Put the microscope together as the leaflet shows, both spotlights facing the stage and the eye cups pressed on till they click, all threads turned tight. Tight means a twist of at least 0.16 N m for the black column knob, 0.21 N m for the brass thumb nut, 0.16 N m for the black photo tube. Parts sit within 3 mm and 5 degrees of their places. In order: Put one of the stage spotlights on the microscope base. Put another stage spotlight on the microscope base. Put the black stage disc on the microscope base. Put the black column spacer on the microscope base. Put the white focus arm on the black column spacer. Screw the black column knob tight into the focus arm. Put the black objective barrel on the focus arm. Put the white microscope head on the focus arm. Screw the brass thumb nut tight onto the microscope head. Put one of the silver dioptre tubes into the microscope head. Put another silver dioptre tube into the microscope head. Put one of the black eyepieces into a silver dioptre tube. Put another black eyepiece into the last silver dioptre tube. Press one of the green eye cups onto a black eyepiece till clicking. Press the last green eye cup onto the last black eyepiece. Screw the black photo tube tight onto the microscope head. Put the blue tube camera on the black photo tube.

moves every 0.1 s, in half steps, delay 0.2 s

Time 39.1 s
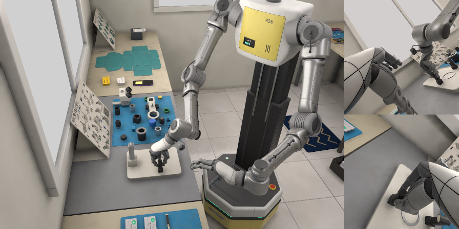C537 R488771512505600501401505488005t516534634i517563635m507549568r489546561e531696599 L536743472431567527562574476104t509510633i525388635m506387635r489387631e645700506

Rt500516495
Rt500516495
Rt500516495
Rt500511497i502489496
R501498502t500503499i500497499
R501496502t500499500i500501500
hold
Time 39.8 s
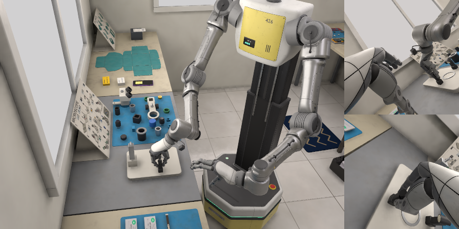C537 R488771512505600501401505488006t516534634i518563635m507549568r489546561e531696599 L536743472430567527562575476104t509510633i525388635m506387635r489387631e645700506

Rt500499500i500501500
hold
R500492504t499497500i499503500
R500472504t499493500i499508500m500499505r500499504
R502454504t499494500r500499506
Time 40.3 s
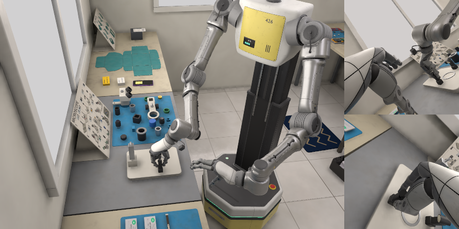C537 R488771512505600501401505488009t515532634i517565636m507549568r489546561e531696599 L536743472431567527562575476104t509510633i525388635m506387635r489387631e645700506

R502444504t500497500m500499508r500499506
R499446503t500501500i500502500r500499506e480492504
R501456502m499501504r500498505e483490501
R499470503m499500502
R499484503m500500502
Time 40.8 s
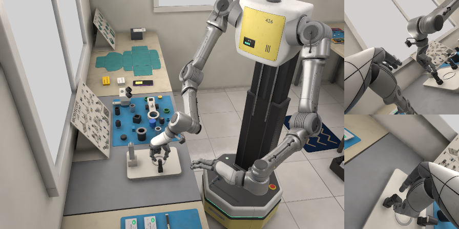C537 R488759512504600501401504488017t515527634i516573636m507547576r489544568e526696603 L536743472430567527562575476104t509510633i525388635m506387635r489387631e646700506

R501494502m500500502
Rm500500502
Rm500500502
Ri500501500
Rt499495501i500508501m500500508
Rt497482502i500520502m498507528
